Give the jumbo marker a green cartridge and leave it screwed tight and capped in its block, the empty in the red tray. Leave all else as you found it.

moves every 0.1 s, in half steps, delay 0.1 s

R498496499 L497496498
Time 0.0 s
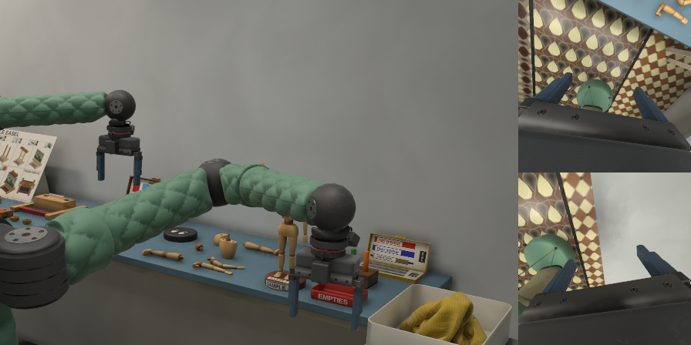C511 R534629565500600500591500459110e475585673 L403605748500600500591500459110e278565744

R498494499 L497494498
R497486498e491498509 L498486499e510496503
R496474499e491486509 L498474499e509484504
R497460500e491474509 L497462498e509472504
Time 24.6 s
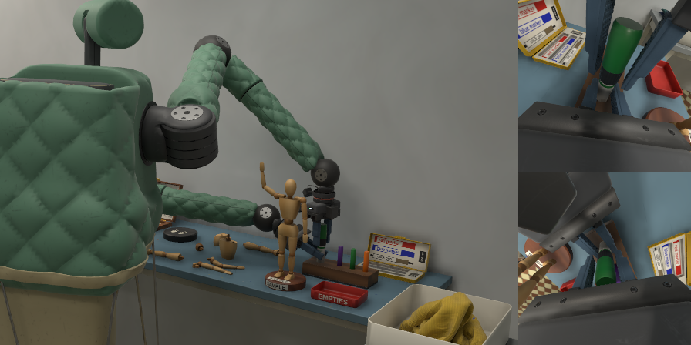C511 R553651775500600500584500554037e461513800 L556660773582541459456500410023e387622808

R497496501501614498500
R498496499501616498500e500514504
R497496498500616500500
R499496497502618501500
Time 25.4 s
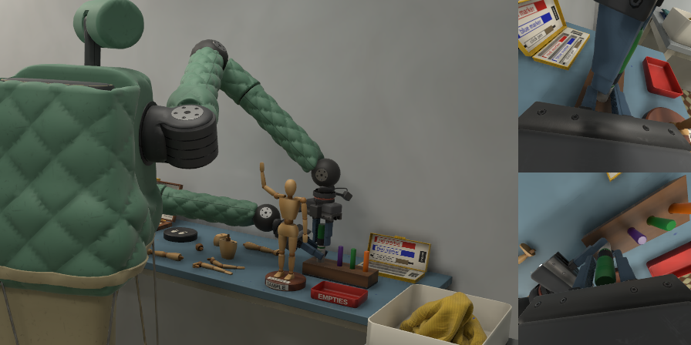C511 R553651775501600500550500413037e459515801 L556660773582541459456500410023e387622808

hold
hold
R499496497500500500464
hold
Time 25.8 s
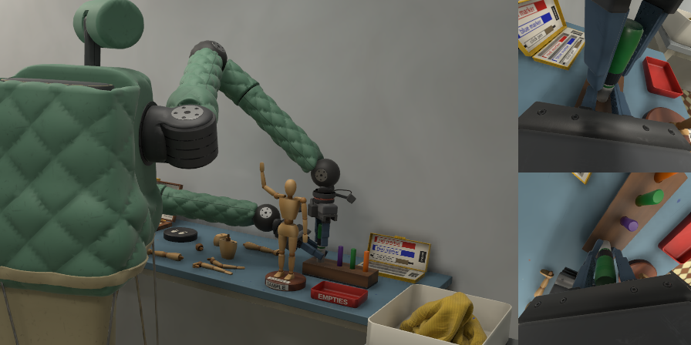C511 R553651775500600500530500405037e459515801 L556660773582541459456500410023e387622808

hold
hold
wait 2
R497496498500492500500
R497496498500454500500
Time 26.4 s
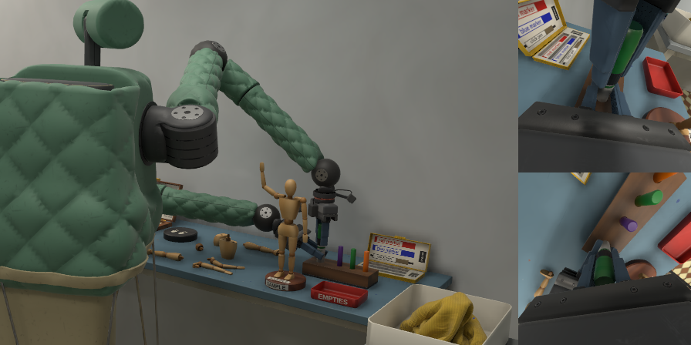C511 R553651775500600500530500405026e459515801 L556660773582541459456500410023e386622808

R497496498500414500500e509502501
R497496498500390500500
R498496499500384500500
R498496499500384500500e508508502
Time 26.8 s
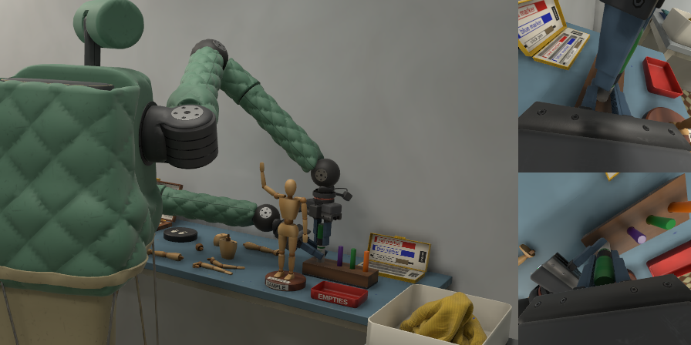C511 R553651775501600500572499431026e460514800 L556660773582541459456500410023e386622808

R498496499500384500500
R497496498500384500500e509504501
R497496498500386500500
R496496500500384500500e509502501
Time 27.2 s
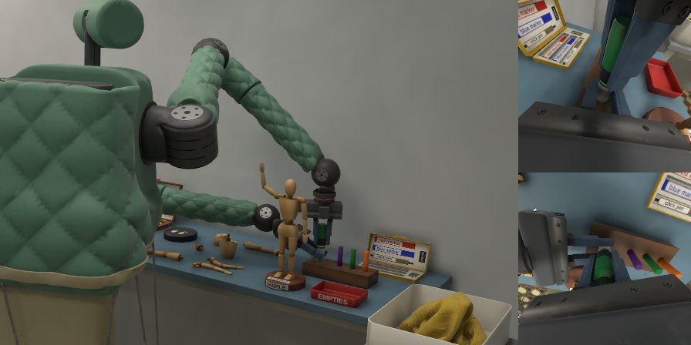C511 R553651775500600500599500515026e461513800 L556660773582541459456500410023e386622808

R497496498500384500500
R497496498500386500500e512502500
R497496498500386500500
R497496498500382500500e512502500
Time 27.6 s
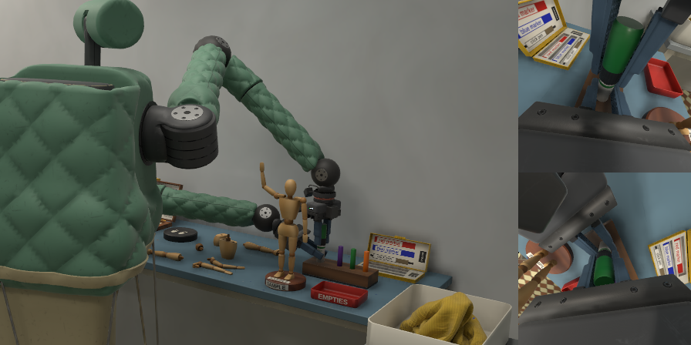C511 R553651775501600500565500576026e462511799 L556660773582541459456500410023e386622808

R497496498500386500500
R497496498500384500500e514500499
R497498498500384500500
R497496498500384500500e514500499
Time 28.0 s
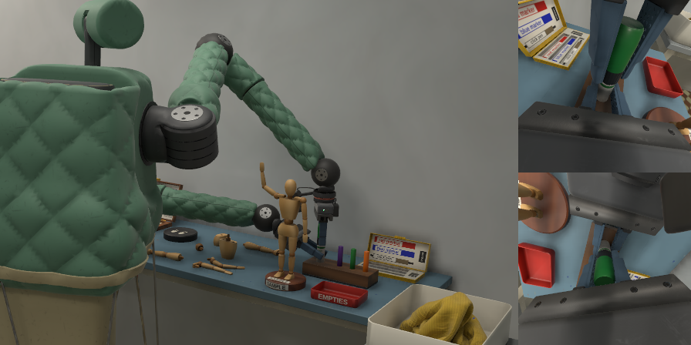C511 R553651775501600500489500599026e464509798 L556660773582541460456500410023e386622808

R497496498500384500500
R497498498500384500500e518496497
R497498498500386500500
R497496498500384500500
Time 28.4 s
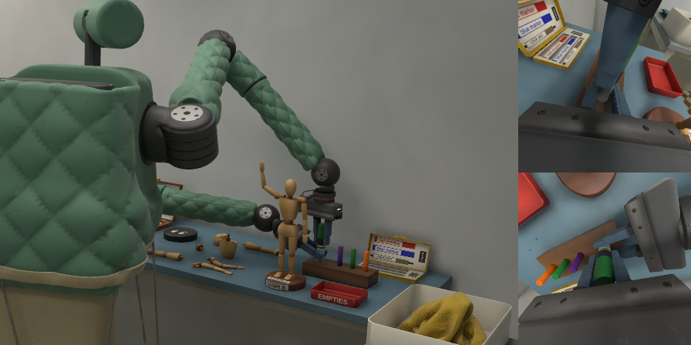C511 R553651775501600500415501553026e467505797 L556660773582541460456500410023e386622808

R497498498500382500500e520496498
R497498498500382500500
R497498498500386500500e525492493
R497498498500386500500
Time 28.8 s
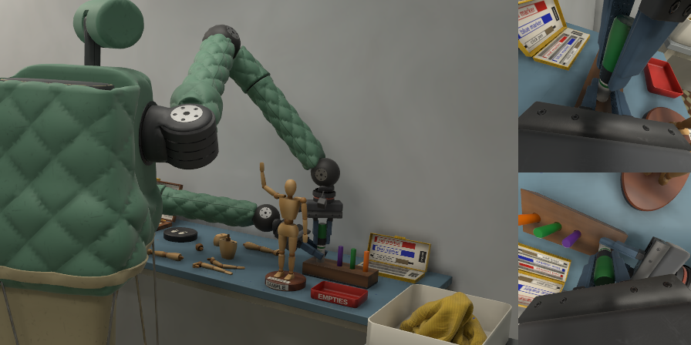C511 R553651775501600500401501483026e469503795 L556660773582541460456500410023e386622808

R497498498500394500510
R497498498500430500500
R497498498500472500500
hold
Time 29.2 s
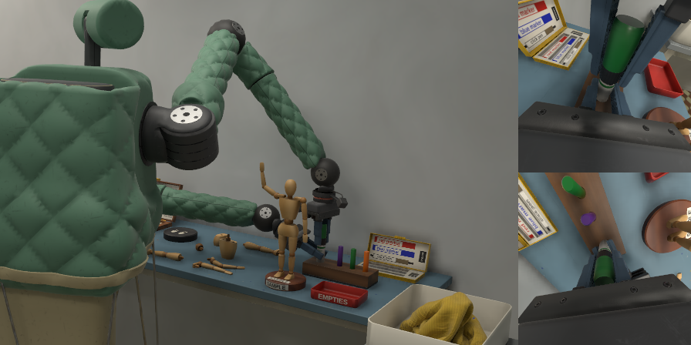C511 R553651775501600500435500424036e472499793 L556660773582541460456500410023e386622808

hold
hold
R499496497500544500500
R499496497500590500500e488530516
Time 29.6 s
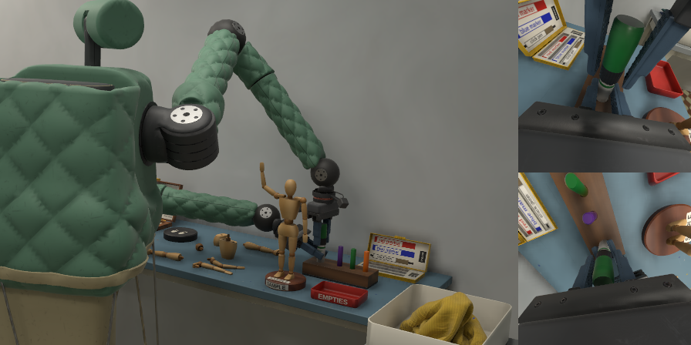C511 R553651775501600500435500424036e473499793 L556660773582541459456500410023e386622808

R498496499500614500500
R498496499501614498500
R498496499501614498500
R498496499501616498500e490530513
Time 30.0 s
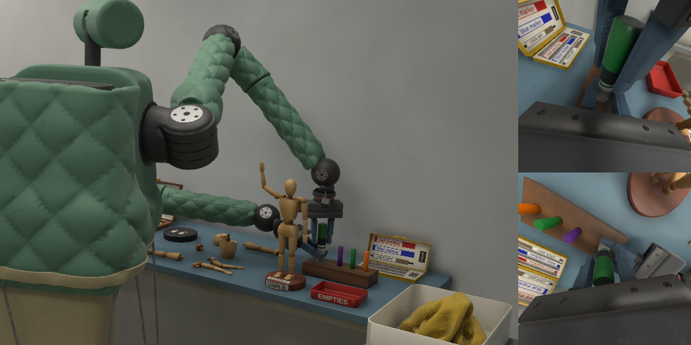C511 R553651775501600500400501492036e469503795 L556660773582541459456500410023e386622808

R499496497502614501500
R499496497502618501500
R498498496500616500500
R497496498500616500500e488528514
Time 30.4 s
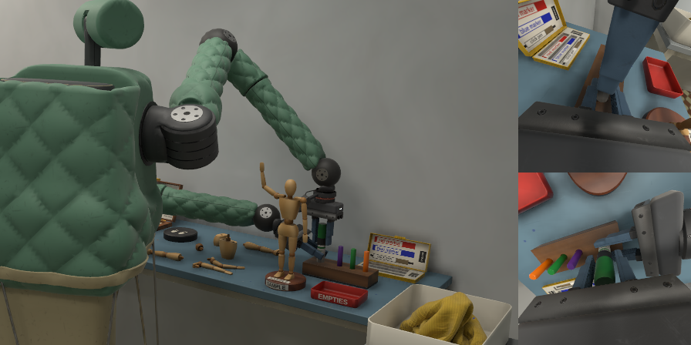C511 R553651775500600500426500567036e466506797 L556660773582541459456500410023e387622808

R498496499501614498500
R498496499501618498500e492522509
R498498499500616500500
R499496497500616500500
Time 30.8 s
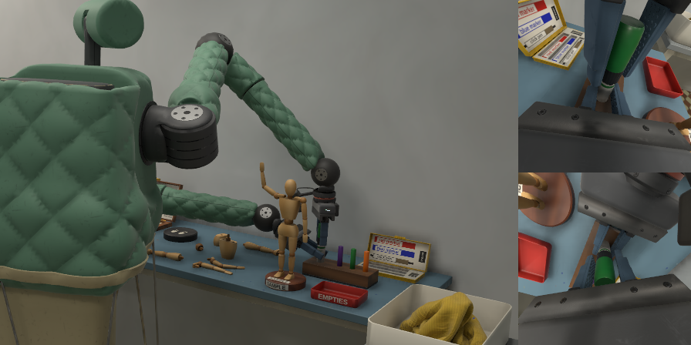C511 R553651775501600500498500600036e463509798 L556660773582541459456500410023e386622808

R499496497500614500500e495522509
R497496498500616500500
R498496499500614500500e498520508
R498498499500614500500
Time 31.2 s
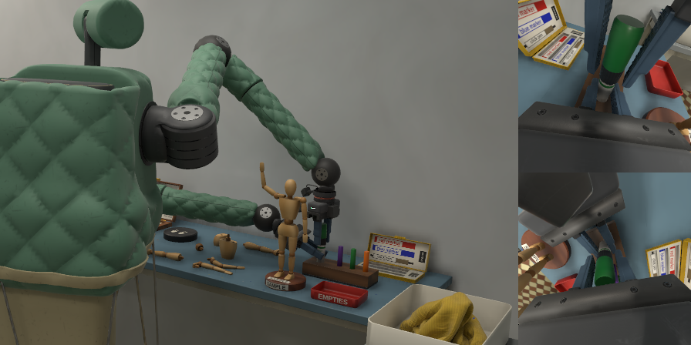C511 R553651775500600500578500563036e461512799 L556660773582541459456500410023e387622808

R498496499500616500500e498520508
R497496498501614498500
R498496499501614498500e497518505
R499498497500616500500
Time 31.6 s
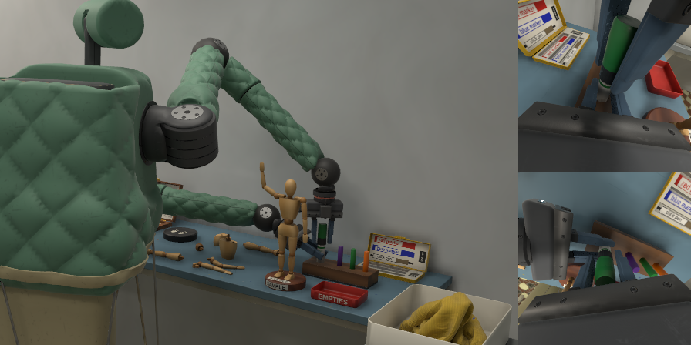C511 R553650775501600500600499497036e460513800 L556660773582541459456500410023e387622808

R499496497500616500500e501518505
R498496499500616500500
R497496498501616498500
R498496496501610498500e501518505
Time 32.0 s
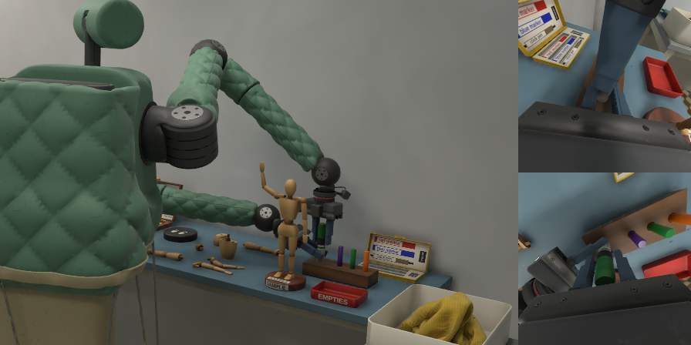C511 R553651775500600500566499425036e459514801 L556660773582541459456500410023e387622808

R499496497502570501500
R498496499502528501500
hold
R497496498500500500464
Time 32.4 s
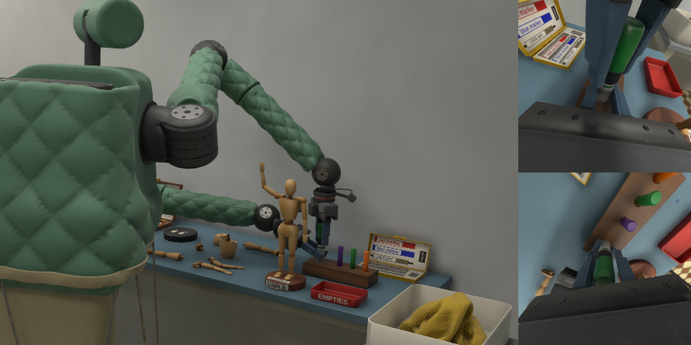C511 R553651775500600500530500405036e459515801 L556660773582541459456500410023e387622808

hold
hold
hold
R498498499500492500500
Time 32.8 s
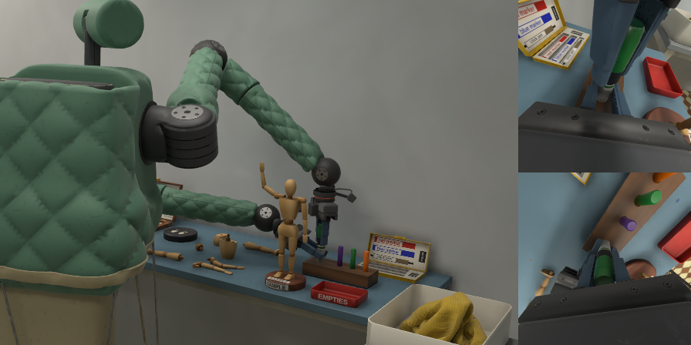C511 R553650775500600500530500405027e459515801 L556660773582541459456500410023e387622808

R498498499500454500500
R498498499501412498500
R498498499501390498500e506506501
R498498499500386500500
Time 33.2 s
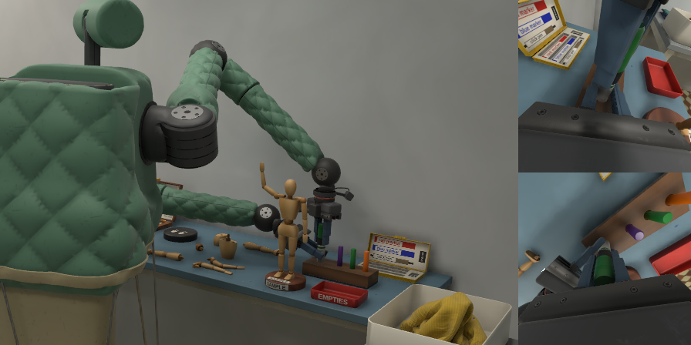C511 R553650775500600500565500424026e459515801 L556660773582541460456500410023e387622808

R498498499500386500500e508506502
R498498499500384500500e508506502
R498498499501384498500
R498498499501386498500e509502501
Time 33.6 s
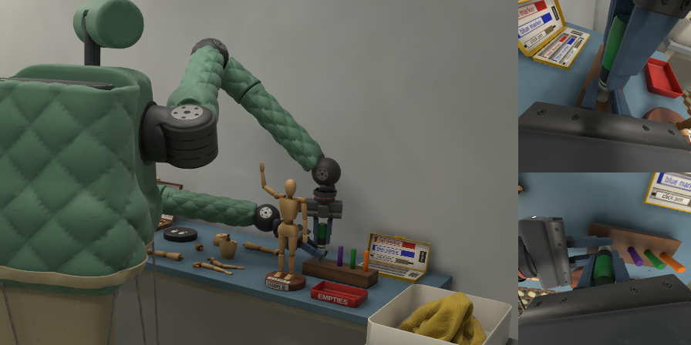C511 R553650775500600500600500495026e460513800 L556660773582541459456500410023e386622808

R498498499500386500500
R498498499500386500500e512502500
R498498499500382500500
R498498499500384500500e512500500
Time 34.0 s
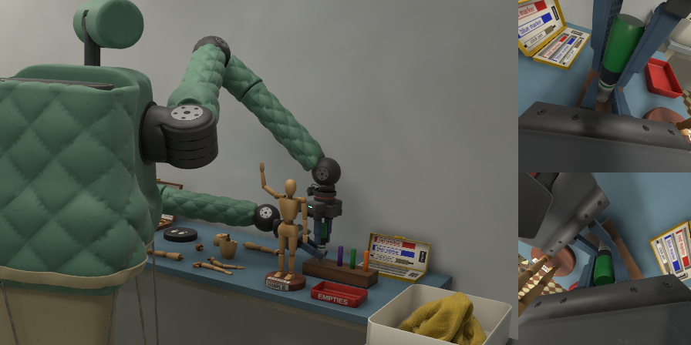C511 R553650775500600500573500569026e462512799 L556660773582541459456500410023e387622808

R497498498500384500500
R497498498500384500500
R497498498500384500500e512500500
R497498498500384500500
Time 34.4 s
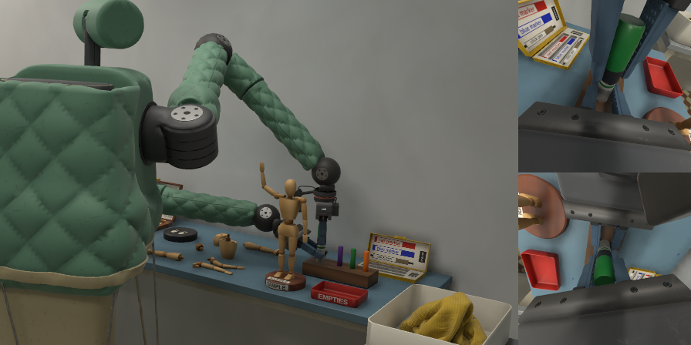C511 R553650775501600500500500600026e463510799 L556660773582541459456500410023e386622808

R497498498500384500500
R497498498500384500500e517498498
R497498498500384500500
R498498496500384500500
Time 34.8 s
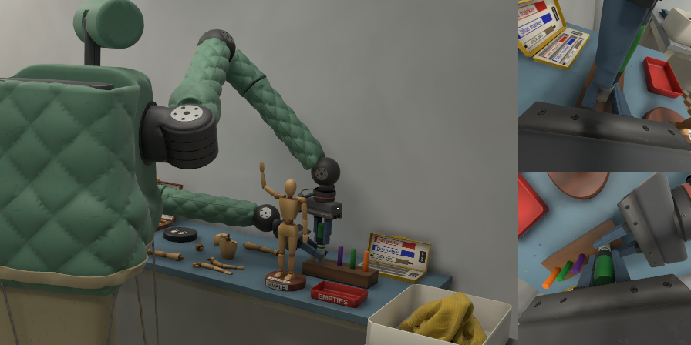C511 R553650775501600500426501568026e465507797 L556660773582541460456500410023e386622808

R497498498500386500500e518498497
R497498498500386500500
R498498496499384502500
R498498496499384502500e524494495
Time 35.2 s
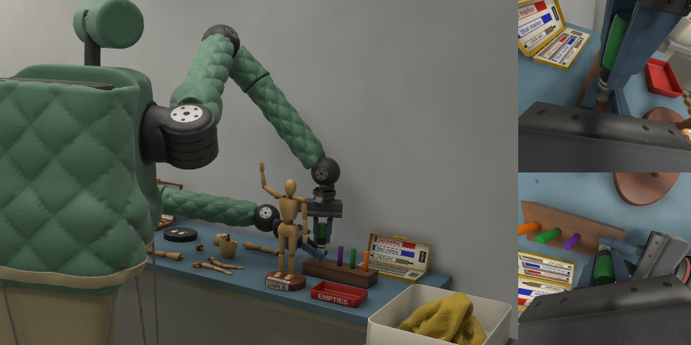C511 R553650775501600500400501494026e468503795 L556660773582541460456500410023e386622808

R499498497500384500500
R499498497500392500510
R499498497500428500500
hold
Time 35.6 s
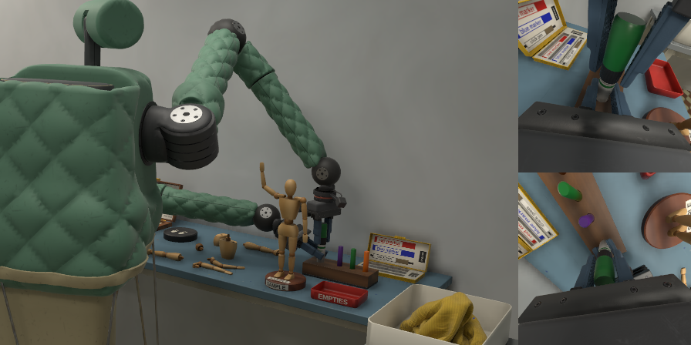C511 R553650775500600500433500426037e473499793 L556660773582541460456500410023e387621808

hold
R496496500500500500500
R497496498
hold
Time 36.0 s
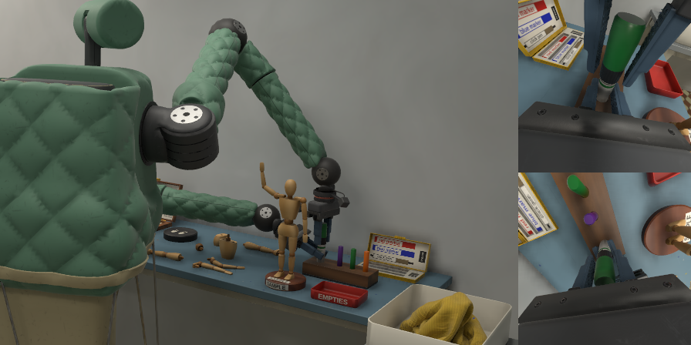C511 R553650775500600500437500422036e473498793 L556660773582541459456500410023e386622808

hold
hold
R498496499501546498500
R498496499501590498500e483532518
R497496498500612500500
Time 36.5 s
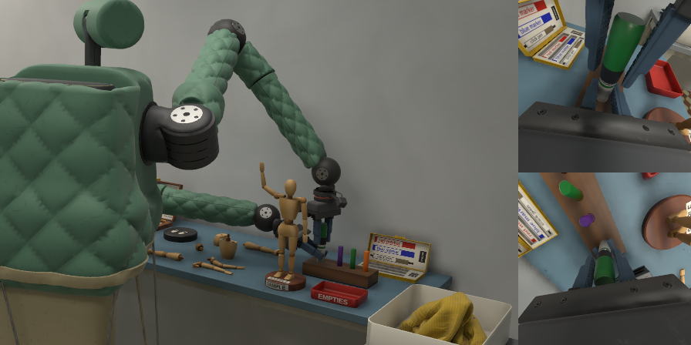C511 R553650775501600500422500437036e473499793 L556660773582541459456500410023e386622808

R497498498500616500500
R498498499500616500500e485534517
R498496499501616498500
R499496497501616498500
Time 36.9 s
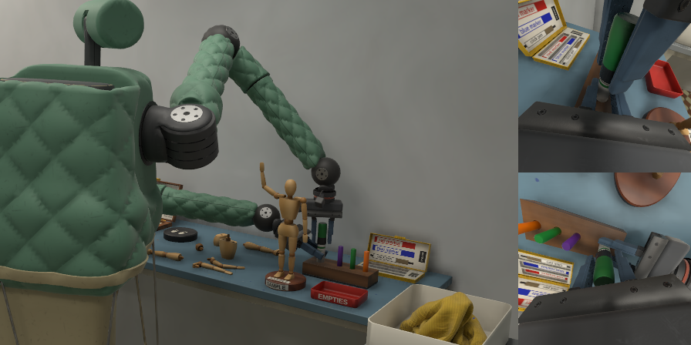C511 R553650775500600500401500512036e468503796 L556660773582541459456500410023e386622808

R498498496500616500500
R497498498500618500500e493528512
R498496499500616500500
R498496499501616498500
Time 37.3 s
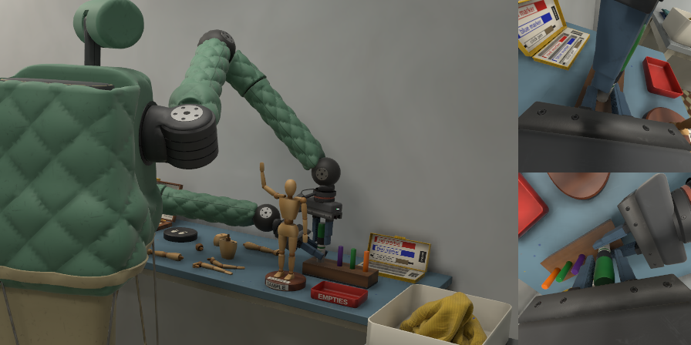C511 R553650775500600500442500581036e465507797 L556660773582541459456500410023e387622808

R498496499501616498500e490528510
R497496498500616500500
R498496496500616500500e498522508
R498498499500616500500
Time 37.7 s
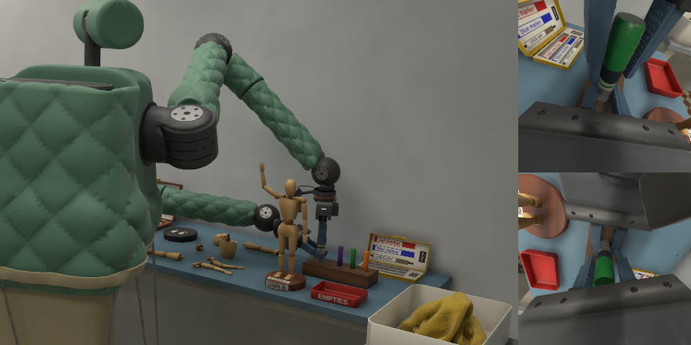C511 R553650775500600500519500598036e463509798 L556660773582541459456500410023e387622808

R498496499501616498500
R497496498501616498500e496522507
R497496498500616500500
R498498499500616500500
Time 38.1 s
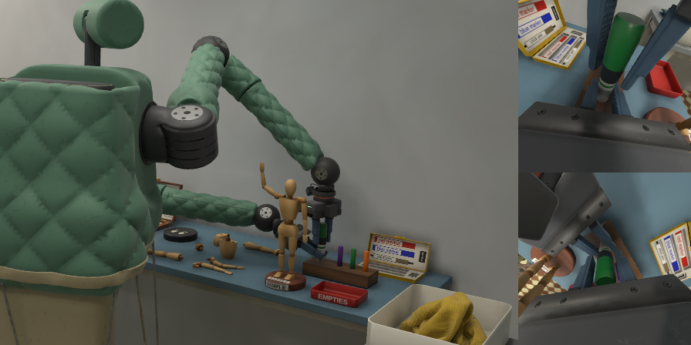C511 R553650775501600500585499553036e461512799 L556660773582541459456500410023e387622808

R498498499500616500500e498522508
R498496499501618498500
R499496497503618499500
R498498496500616500500e498520508
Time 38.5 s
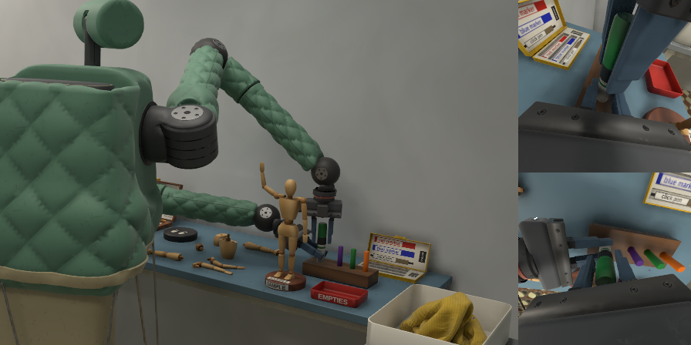C511 R553650775501600500597499475036e459513800 L556660773582541459456500410023e387622808

R497496498500616500500
R498496499500614500500e499516506
R498496499503616499500
R498496499501618498500e502514504
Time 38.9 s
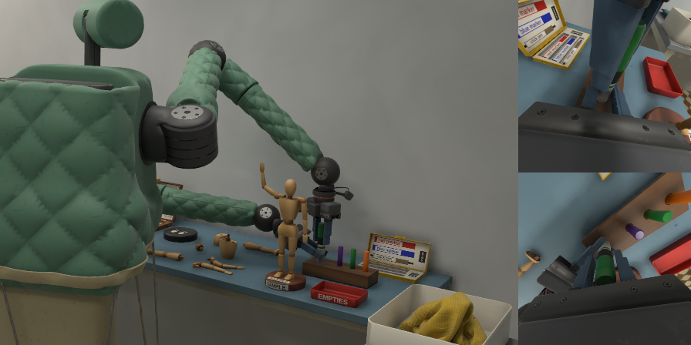C511 R553650775500600500548500412036e458515801 L556660773582541459456500410023e387622808

R497498498500608500500
R497498498500572500500
hold
hold
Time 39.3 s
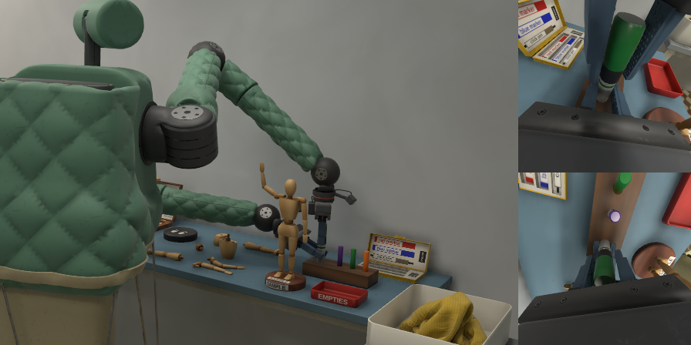C511 R553650775500600500488500401036e458516801 L556660773582541459456500410023e387622808

R499496497500500500464
hold
R498496499
hold
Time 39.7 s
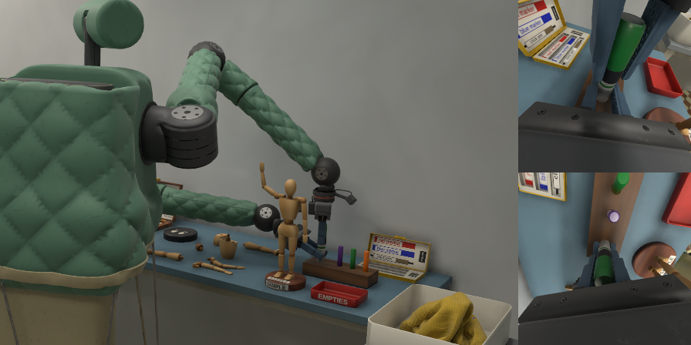C511 R553650775500600500487500401026e458516801 L556660773582541459456500410023e387622808

R498496499500492500500
R498496499500454500500
R498496499500414500500e508506502
R498496499500390500500
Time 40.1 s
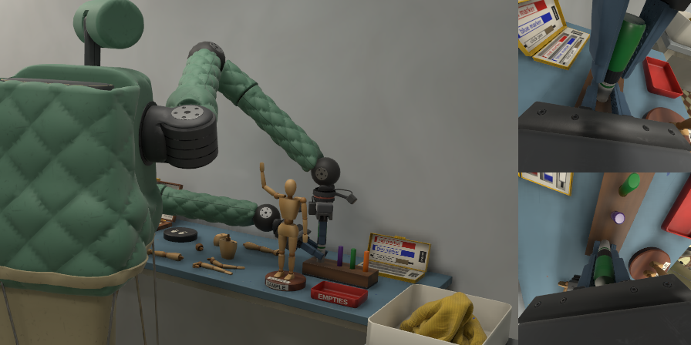C511 R553650775500600499507499400026e458516801 L556660773582541459456500410023e387622808

R498496499502384501500
R498496499502386501500e508506502
R498496499500386500500e509502501
R497496501500384500500
